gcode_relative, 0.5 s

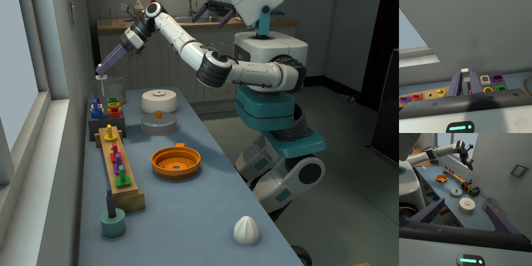R 218 -307 338, 64 64 -42, 74 -67 11, 128. L 667 126 253, 76 8 -64, 10 -100 0, 21. Base. Camera 554 1277 546, -17 -89 -43, -98 19 0

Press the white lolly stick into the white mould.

T2 G91 G1 X3.7 Y-27.9 Z-3.8 A0.2 B0.2 C-0.4 S0.3
